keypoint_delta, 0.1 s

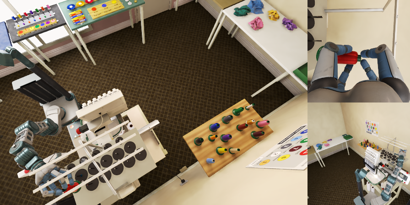R -431 836 -117, 82 8 -57, -35 -71 -61, 39, tips 0 -38 157, 20 0 151, 0 20 151, -37 0 157. Base. Camera 1338, 1 93 38, 100 -1 0

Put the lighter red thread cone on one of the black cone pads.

R526510495505484514520504530t500510497i499498500m500500500r519495493 B500500500
